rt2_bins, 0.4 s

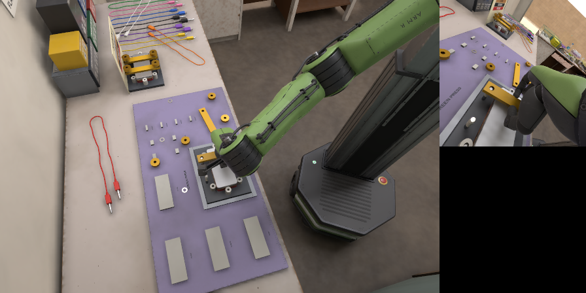R 390 -594 58, -3 -2 -100, -85 -52 4, 8, tips 17 31 106, 18 64 108, 7 44 63, -10 42 56. Base. Camera 739 -486 728, -49 -15 -86, -30 95 1

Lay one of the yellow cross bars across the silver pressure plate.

0 128 128 127 128 128 133 255 128 128 128 128 128 128 128 128 128 128 128 128 128 128 128
